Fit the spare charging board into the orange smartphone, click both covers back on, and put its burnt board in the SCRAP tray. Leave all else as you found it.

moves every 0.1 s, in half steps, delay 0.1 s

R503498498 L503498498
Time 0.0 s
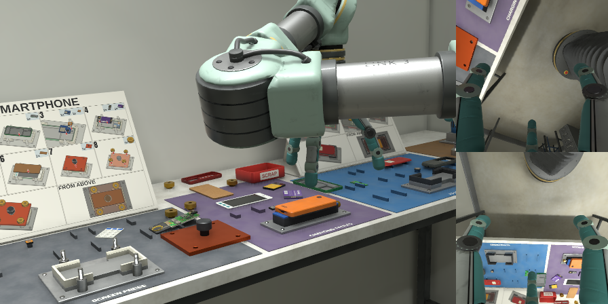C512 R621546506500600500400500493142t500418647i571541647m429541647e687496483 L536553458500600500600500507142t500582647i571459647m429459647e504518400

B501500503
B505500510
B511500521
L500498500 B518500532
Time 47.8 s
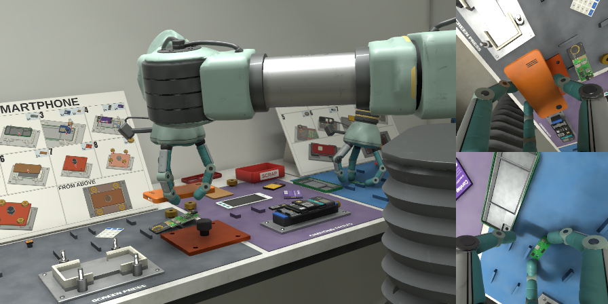C512 R575595582478597488586525544052t500466636i529516634m470517634e655515582 L476569487500600500447500585055t500547648i523480646m479480647e486516417

R501502497t500504499i494497499m506497499
Rt500504500i492496499m509496499
Rt500504499
hold
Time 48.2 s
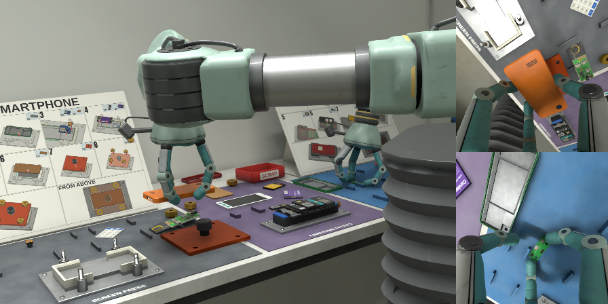C512 R575595582477597488586525544047t500471634i529514635m471514635e655515582 L476569487500600500447500585055t500547648i523480646m479480647e486516417

Rt500501500
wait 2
R499498496t500497499i498502498m503502498
R499494496i497503497m503502497
R499488496t500497499m503503497
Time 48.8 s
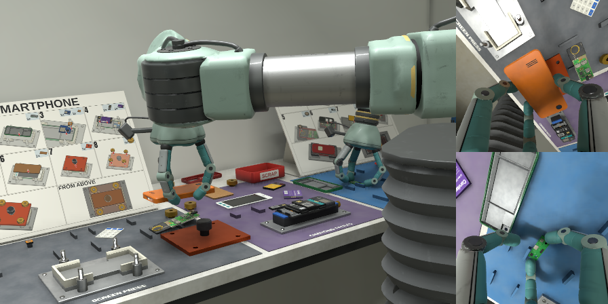C512 R575595582477597488586525544049t500469634i530515634m471515634e655515582 L476569487500600500447500585055t500547648i523480646m479480647e486516417

R501480497t500499499m504502497
R502474499501500502500i496501498
R502474499i495500498m505500498
R501478497i494500498
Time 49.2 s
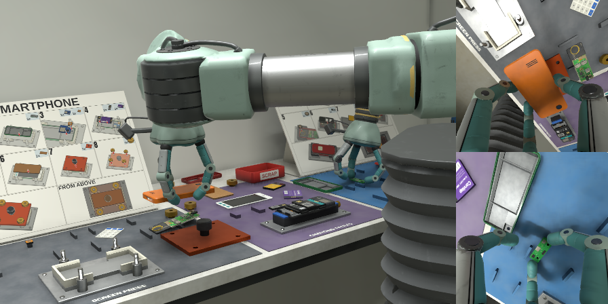C512 R575593582477597488586526544051t500469633i530517633m470517632e656515582 L476569487500600500447500585055t500547648i523480646m479480647e486516417

Rm506499499
Ri493499498
Rm506498499
Ri492498498m507498498
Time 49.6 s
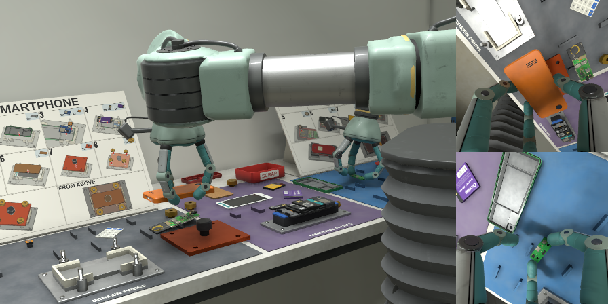C512 R575591582477597488586526544051t500469633i530517633m470517633e656514582 L476569487500600500447500585055t500547648i523480646m479480647e486516417

hold
Ri492498498m508498498
Rm509498497
Ri491498497
Rm510498497
R501494497t500498501i492498498m509498498
R498478494
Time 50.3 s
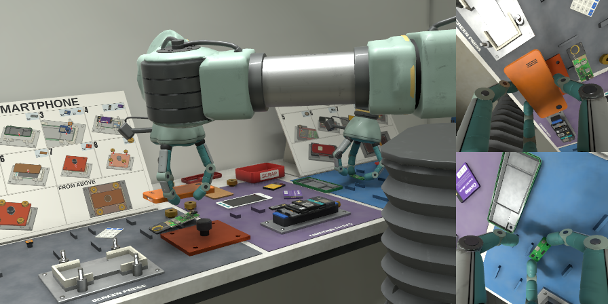C512 R575591582477597488586526544051t500468633i530517633m470516634e656514582 L476569487500600500447500585055t500547648i523480646m479480647e486516417

R493456486500498500500t500499501i491498498
R480426468i491499498
R465406449500496500500
R445410424e449466511
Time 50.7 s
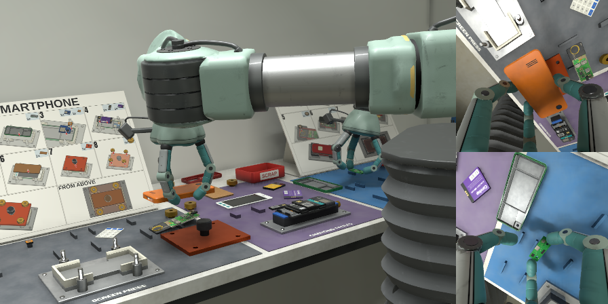C512 R572583578477597488585526545051t500467634i530516634m471516634e655512582 L476569487500600500447500585055t500547648i523480646m479480647e486516417

R429428401500496500500i490499497e423462514
R418456384500496500500m509499497e396470515
R412476376500496500500e377474512
R408488374500496500500e368482509
